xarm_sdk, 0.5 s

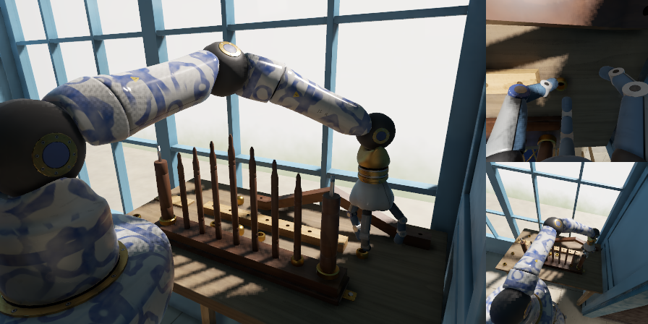R 568 -288 44, 2 -3 -100, -50 -87 2, 58, tips 0 -25 147, 55 32 147, -20 11 147. Base. Camera -115 -401 473, 79 51 -34, 53 -85 -4
arm.set_servo_cartesian([567.7, -287.6, 44.4, 178.7, -1.8, -29.8])
arm.set_gripper_position(345)
arm.move_thumb(0.0, -24.8, 146.8)
arm.move_index(54.6, 31.7, 146.9)
arm.move_middle(-19.5, 11.0, 146.7)
base.move(0.0, 0.0, 0.0)

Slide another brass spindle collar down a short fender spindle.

arm.set_servo_cartesian([567.8, -287.3, 26.2, 178.7, -1.8, -29.7])
arm.set_gripper_position(349)
arm.move_thumb(0.0, -30.9, 146.9)
arm.move_index(42.5, 24.5, 146.9)
arm.move_middle(-26.5, 15.0, 146.7)
